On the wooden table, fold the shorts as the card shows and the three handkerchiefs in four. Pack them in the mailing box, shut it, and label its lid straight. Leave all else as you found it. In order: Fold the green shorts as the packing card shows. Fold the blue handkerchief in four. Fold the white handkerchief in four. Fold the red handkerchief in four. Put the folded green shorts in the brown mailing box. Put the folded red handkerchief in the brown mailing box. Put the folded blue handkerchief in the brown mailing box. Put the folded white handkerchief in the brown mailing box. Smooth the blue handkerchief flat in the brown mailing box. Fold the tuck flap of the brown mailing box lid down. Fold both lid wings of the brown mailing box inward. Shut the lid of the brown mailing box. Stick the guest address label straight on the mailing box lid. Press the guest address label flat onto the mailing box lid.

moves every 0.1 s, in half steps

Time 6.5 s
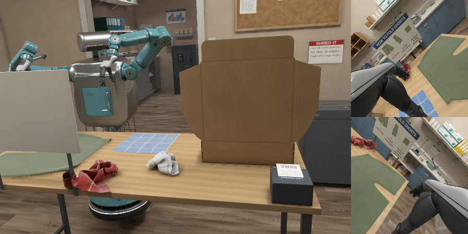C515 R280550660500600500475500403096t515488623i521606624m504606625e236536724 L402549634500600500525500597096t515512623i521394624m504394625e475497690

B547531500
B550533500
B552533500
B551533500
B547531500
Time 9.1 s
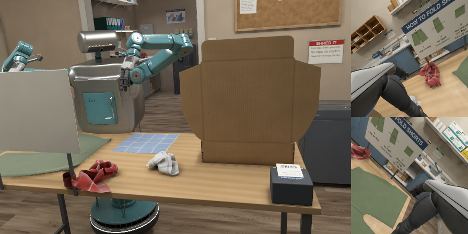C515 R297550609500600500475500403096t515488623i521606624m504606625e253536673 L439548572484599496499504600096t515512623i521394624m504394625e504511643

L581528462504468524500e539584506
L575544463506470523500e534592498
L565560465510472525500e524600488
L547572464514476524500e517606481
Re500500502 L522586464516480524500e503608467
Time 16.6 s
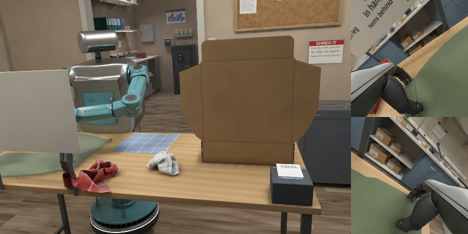C515 R268626547500600499456499410059t515510625i521584626m504584625e275567641 L368626549500600498493502600060t515491624i521416626m504416625e437574594

R500506498
hold
Lm499500501
R500506500 L500508500
Rm500501500 Lt501499500
L500510500
R500508500 L500512500
R500510500
Lm501500500
hold
Lm501499500
hold
Rt500502500i500498500m500498500 L500512502t501496500i500502500m500502500
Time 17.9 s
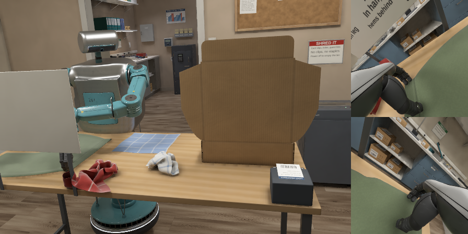C515 R268626547500600499456499410059t515509624i521584626m504584625e275568641 L367626549500600498493502600061t514491624i521416626m504416625e437574594

R502508502t500506500i500497500 L501510504t501494500i500503500
R503506504t501517498i500490499m500495499 L501506506t502483499i500510499m500506499
R503506506t502530494i500481497m500490498 L501506506t503469495i500519497m500511498
R501506506t504540489i499475494m500485497 L501506506t504460489i499525495m500515497
R501506506t503532490i499478495m500485498 L501506506t503466489i499522495m500515497
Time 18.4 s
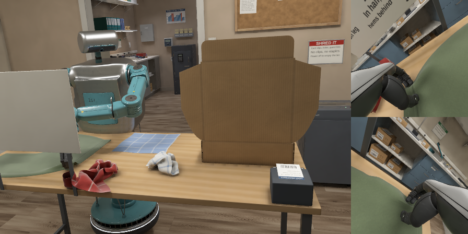C515 R269627548500600499456499410019t516536620i521566623m504574623e274568642 L367626550500600498493502600020t517465621i521433623m504426623e437575594

R501502508t501515495i500488497m500489499 L501504506t501484495i500513497m500511499
R503502508t500501501i500495500m500493500 L501502508t499498501i500506499
R503502508t499498502i500497500m500497501 L499502508t499502502i500504500m500503501
R503502506t499494503i500500501m500500501 L499502506t498506503i500502500m500500501
R503504506t498489505i500503502m500502502 L499502508t498511504i500499501m500499502
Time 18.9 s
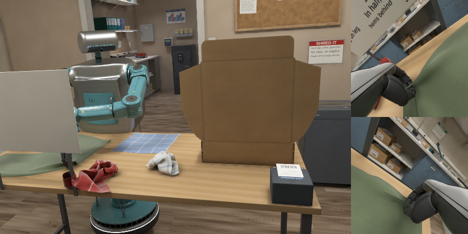C515 R270627549500600499456499410004t517543619i520560623m504563623e272568644 L367626552500600498493502600006t517458620i521438623m504436623e438575594

R503504508t498485505i501506502m500503502 L499504508t498514505i501496502m500498502
R503504508t499491504i501504502m500501502 L499504508t499509504m500499502
R503504508t500499501i500502501m500501501 L499504508t500502501
R503506508t501510498i500495499m500497499 L499506508t501490497i500506498m500504499
R503506508t502521493i499487496m500493497 L499506508t502478492i499515495m500508497
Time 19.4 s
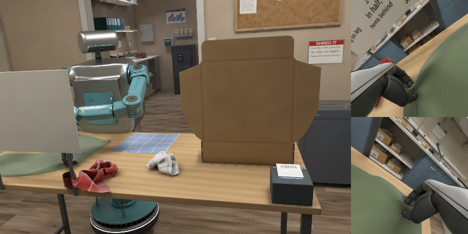C515 R271626551500600498456498410014t515535623i521564625m504566625e271568646 L367626554500600498493502600014t516465623i521436625m504435625e438576594

R503506508t504529487i499480493m500489496 L499506508t504470486i499521492m500512495
R503504506t504527485i499481492m500490496 L499504508t503474487i499518493
R503504508t504525486i499481492m500491497 L499504508t504475486i499519492m500509496
R503506508t504525486i499480491 L499504508t504474486
R503506508t504526486m501492497 L499504508i498520492m501509497
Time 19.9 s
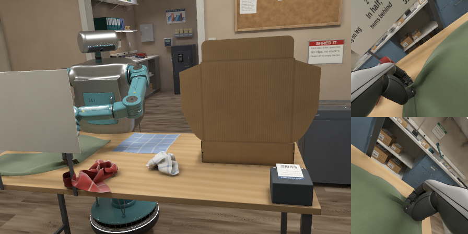C515 R272627553500600498456498410000t515545621i519559624m504559623e270568647 L367626556500600497493503600002t516457621i522440624m504440623e438576595

Ri501479491m501491497 Lt503473486m501510497
Li499521491
Rt505526485i501478491 Lt504472485i501522491m500510496
Rt503527485m500491496
Rm500491496 Lt502471484m500511495
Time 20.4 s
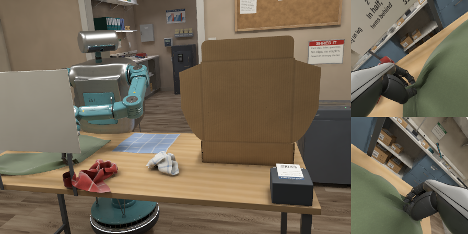C515 R271626553499600498456498410000t518545621i525558624m505558624e269568648 L367626556500600497493503600001t518458622i529443624m504441624e438576595

R502506500t502528485 Lt502470484
Rt502528484m500491496 Li490516492m501511495
Ri495479490
Rt502529484 Li493518491m501512495
Lt507472485i499522490
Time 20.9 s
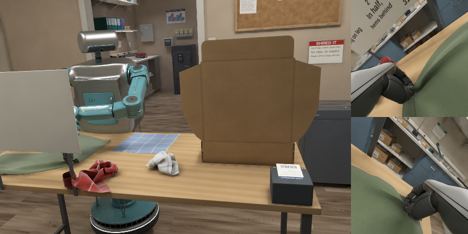C515 R272626553500600498456498410000t517545622i523558624m504557623e269568647 L367626556500600497493503600000t511455621i519442624m503441624e438576595

Ri497478490
Ri497477490m501491496
Lt508472484
Ri499476489
Rt504529483m500490496
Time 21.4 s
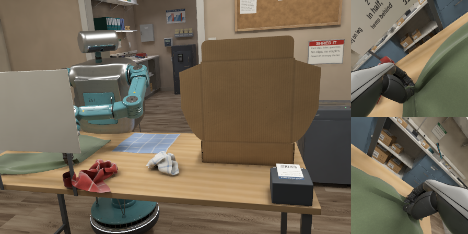C515 R272626553500600498456498410000t517545622i522558625m504557624e269568647 L367626556500600497493503600000t512455621i522442624m504440625e438576595

hold
hold
hold
R498490502502500500500 L500498502
R498474502 L500488502504500499500
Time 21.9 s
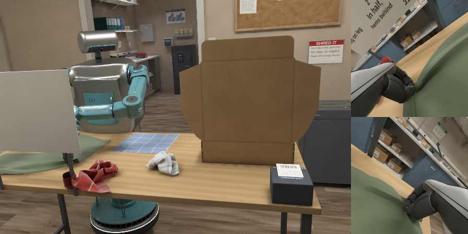C515 R272626553500600499456499410000t515545622i520558625m503556624e269568648 L367626557500600498493502600000t512455621i522442624m504440625e438576595

R500460502502500500500t505530483e492476501 L500482500
R501456504e490472502 L500478500502502500500
R503456506 L501476504i498522490
R501456508i500476489 L501476506e505484493
R502454510 L503476506m501513494
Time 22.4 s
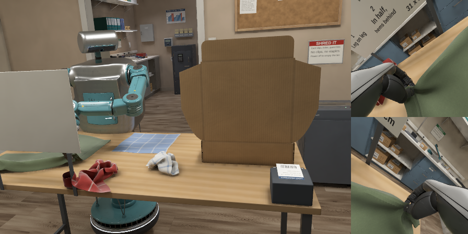C515 R272613555500600500456500410000t515545622i520558625m503556624e266562649 L367620558500600499494501600000t512455621i521443625m504441625e439573593

R504454512500498498500 L503476506502502500500
R505454515 L503476508t508471484
R505452519502498500500 L502476510500504500500
R506450521502496500500 L502474512500504500500
R506452521 L502474512500504500500m501513494
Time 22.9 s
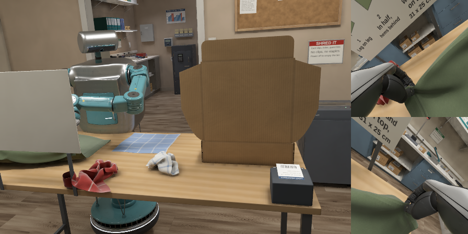C515 R273601560500600500458500409000t515545622i519558625m503556624e263558652 L368613560500600500497500600000t512455622i521442625m504441625e440570592

R506456523500498500500 L504476513500504500500i498523489
R507460527500498500500 L505480515500504500500
R507464529500496500500 L505480515502504500500
R507464527 L505480515502504500500m500514494
R507464527502498500500 L504480513500506500500
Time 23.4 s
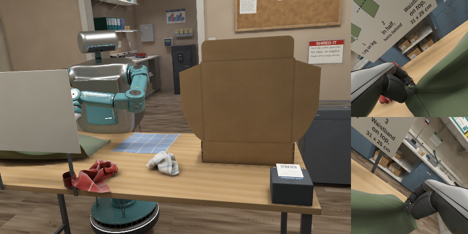C515 R275591566500600500460500408000t515545622i519558625m503556624e259554657 L369608564500600500500500600000t513455622i523443625m505441625e442568592

R508464527502498500500 L505482515
R509466531500496500500e487480522 L505484517500504500500t507470483
R510470535500496500500 L505484519500506500500
R508472537500496500500 L505484519500506500500
R510474537502496500500 L505486519500506500500
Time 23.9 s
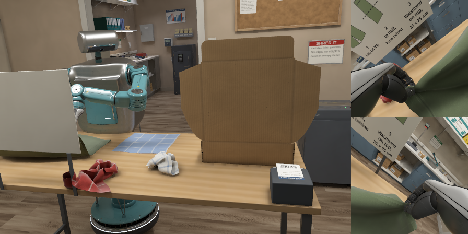C515 R277582576500600500463499407000t515545622i519558625m503556624e256550663 L370603569500600500506500600000t513455622i523443625m504441625e444567592

R510472535502496500500 L503486520502506500500
R508472537500496500500 L505486519500506500500e508488497
R510476539498496498500 L506486521498506500500
R511480541496496501500 L506490523496506501500
R511482543496496501500 L506490523496508501500
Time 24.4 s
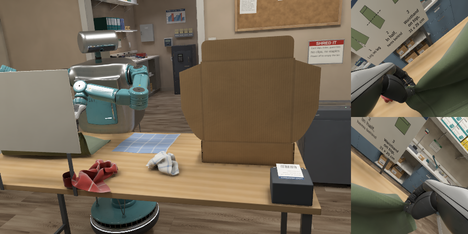C515 R280576586499600497467497406000t515545622i519558625m503556624e253548671 L372600575499600498511502599000t513455622i523443625m504441625e446565591

R511482543496494501500 L506490523496508501500
R511482543496494501500 L506490523496506501500
R511482543496496501500 L506492523494506501500
R511486545496496501500 L508494525494508501500
R512492547496496501500 L508496525496508501500
